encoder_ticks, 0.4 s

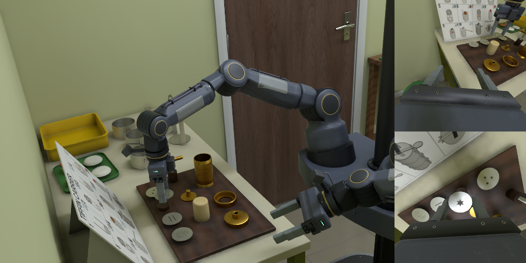R joints 1 62 23 44 -41 83 44, 654 -160 72, 0 0 -100, -42 -91 0, 56. L joints 74 48 76 136 27 -25 85, 473 174 101, 79 -42 -44, -47 -88 1, 82. Torso joints 456. Base. Camera 933 917 786, -32 -84 -43, -91 40 -10
2060,2753,2315,2549,1586,2991,2549,56,2891,2598,2912,3597,2350,1760,3016,82,456,0,0,2048

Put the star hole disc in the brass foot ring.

2067,2590,2345,2840,1601,2921,2683,52,2891,2598,2912,3596,2350,1760,3016,82,456,0,0,2048
